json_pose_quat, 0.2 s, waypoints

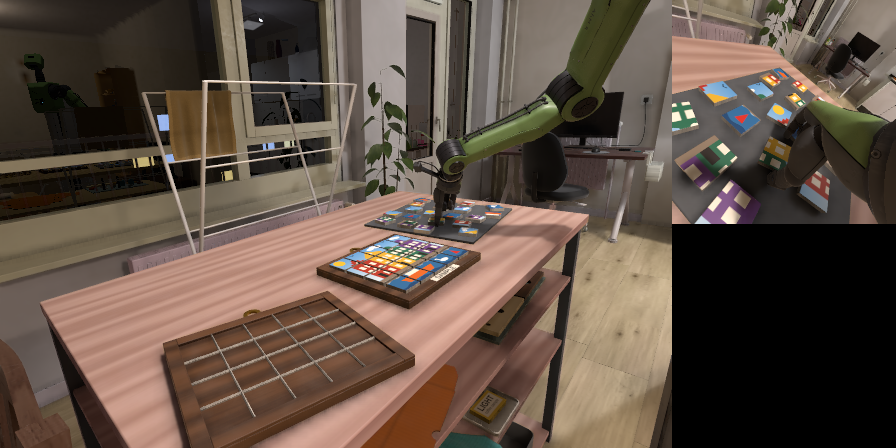R 293 -553 23, 11 -5 -99, -33 -94 1, 40, tips 15 9 124, 15 85 125, 6 44 74, -10 40 66. Base. Camera 555 513 335, 4 -96 -29, -100 -2 -5
{"arm": {"position": [0.293, -0.553, 0.023], "rotation": [0.016, 0.984, -0.169, 0.058], "gripper": 0.040, "thumb": [0.015, 0.009, 0.124], "index": [0.015, 0.085, 0.125], "middle": [0.006, 0.044, 0.074], "ring": [-0.010, 0.040, 0.066]}, "base": [0.000, 0.000, 0.000]}

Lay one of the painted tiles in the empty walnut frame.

{"arm": {"position": [0.293, -0.553, 0.022], "gripper": 0.041, "middle": [0.006, 0.044, 0.075]}}
